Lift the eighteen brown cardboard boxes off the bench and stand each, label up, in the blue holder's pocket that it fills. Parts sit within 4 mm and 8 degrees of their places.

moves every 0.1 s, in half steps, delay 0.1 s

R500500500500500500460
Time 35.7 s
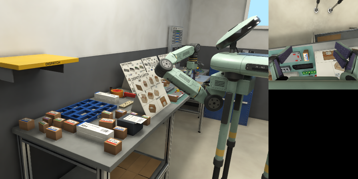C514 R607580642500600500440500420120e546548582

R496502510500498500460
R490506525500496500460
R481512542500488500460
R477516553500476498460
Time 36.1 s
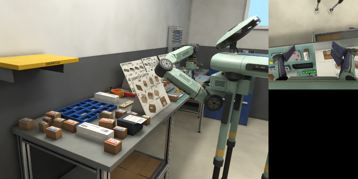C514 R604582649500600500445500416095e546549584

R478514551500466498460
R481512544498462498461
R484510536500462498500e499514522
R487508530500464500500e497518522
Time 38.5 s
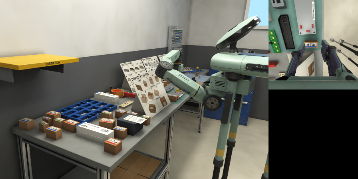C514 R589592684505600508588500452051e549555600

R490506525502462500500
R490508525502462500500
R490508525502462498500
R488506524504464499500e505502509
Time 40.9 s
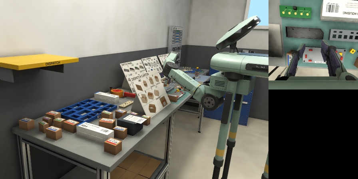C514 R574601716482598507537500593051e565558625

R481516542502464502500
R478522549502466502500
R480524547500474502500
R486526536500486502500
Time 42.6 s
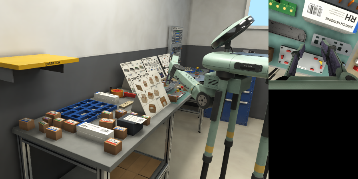C514 R587607743480598505526500597051e584565655

B536518431
B535518432
B532517436
B528515444
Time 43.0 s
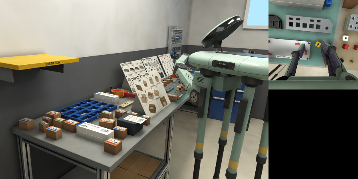C514 R615608759481598509545500589051e595565673

B522512456
B516509467
B508505483
hold
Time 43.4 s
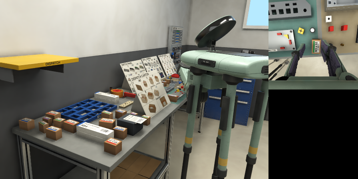C514 R634608765483598511556501583051e601565681

hold
hold
hold
hold
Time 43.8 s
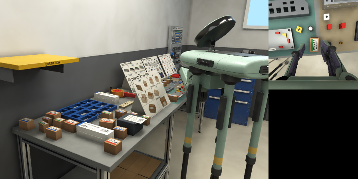C514 R634608765483598511556500583051e601565680

hold
R502514500
R506530503
R506544503
R504550503500502500500
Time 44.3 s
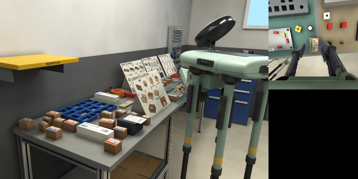C514 R634612765483598511556500583051e600567681

R502544502
R500532500500500500476
R500518500
R498508500
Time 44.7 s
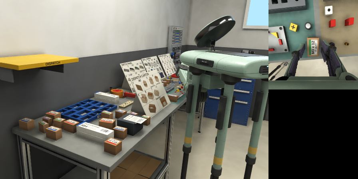C514 R635620766483598511557500582049e599570682

hold
hold
hold
hold
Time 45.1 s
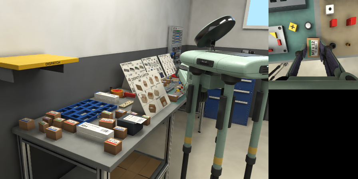C514 R635621766483598511557500582036e598570682

hold
R500482500
R500462500
R504436499
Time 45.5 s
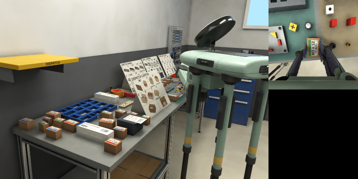C514 R635618766483598511557500582035e599569682

R511418496
R539418486500504500500
R569432475500508500500
R592456468500514502500
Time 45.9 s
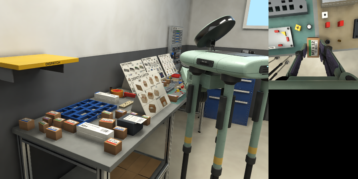C514 R640602764484598512558500581035e608562680

R599478465502520502500
R605492462500524500500
R605496462500524498500
R603498464500522500500
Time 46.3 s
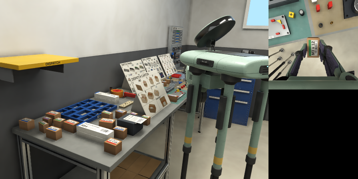C514 R662598756485598514570500572035e618560678

R603500464500522500500
R601502463500520500500
R590504470500516498500
R567508476
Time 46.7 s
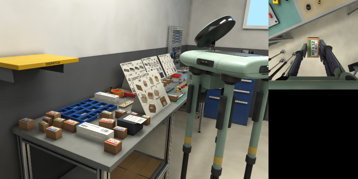C514 R684598748487598517580500560035e632561676

R541508486500502500500
R519506493
hold
hold
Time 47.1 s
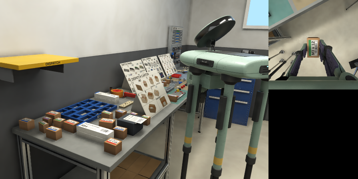C514 R692600745487598517581500558035e636562674

hold
hold
R500498500 B498503502
B495508506
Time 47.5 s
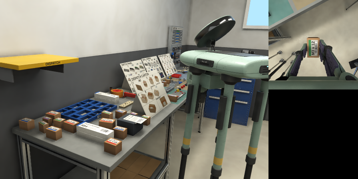C514 R690600745487598517581500559035e635562674

B492514511
B490520515
B487525518
B484530521
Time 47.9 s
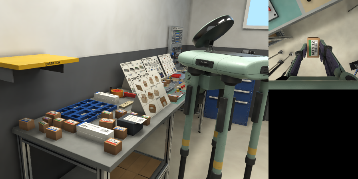C514 R677600741487598516579500562035e625562667

B482534524
B480537527
B479540529
B478541529
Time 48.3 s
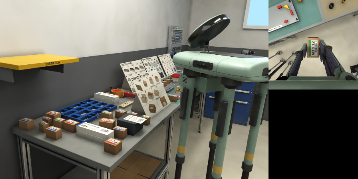C514 R651600729486598515573500568035e605562652

B478541530
B478541530
B478541529
B479538527
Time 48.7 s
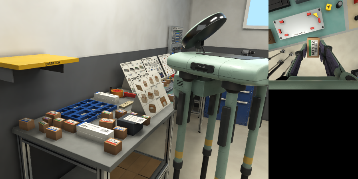C514 R623599714485598514567500574035e583562632

B481535526
B483533524
B485528520
B488523517
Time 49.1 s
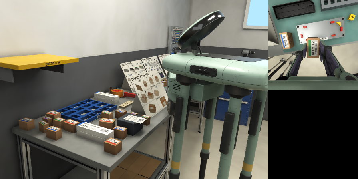C514 R601599699484598513562500579035e568562616

B491518513
B494513509
B496506505
hold
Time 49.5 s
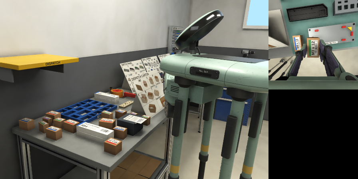C514 R593599693483598512559500581035e562562609

hold
hold
hold
hold
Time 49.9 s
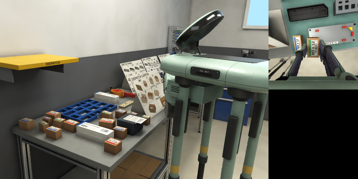C514 R593599693483598512559500581035e562562609

hold
R482496497
R462490494500502500500
R441472503500508498500
R427456515501514496500
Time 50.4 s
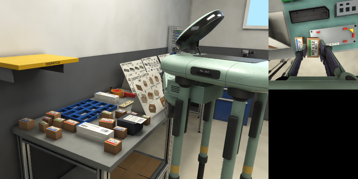C514 R586597693484598513562500579035e555560608

R420444522501518496500
R413438523501520496500
R407444512501520496500
R401452500502520498500
